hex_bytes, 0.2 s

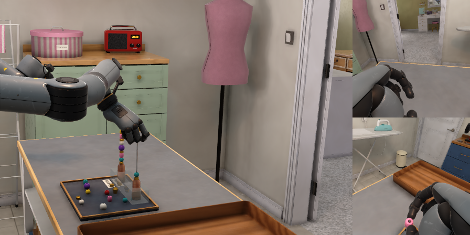R -104 440 1498, 25 90 36, 70 9 -71, 2, tips 17 32 108, 25 57 109, 6 44 68, -13 41 60. L -353 427 1810, 42 87 -27, -56 1 -83, 10, tips 17 -28 107, 26 -64 109, 6 -44 75, -13 -40 66. Base. Camera 640, 1 23 97, 100 -4 0

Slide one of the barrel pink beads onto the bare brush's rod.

76C820950800800800FF4800800800800800800800800800800800800800800800800800800E5E800800800800800800800800800800800800800800800
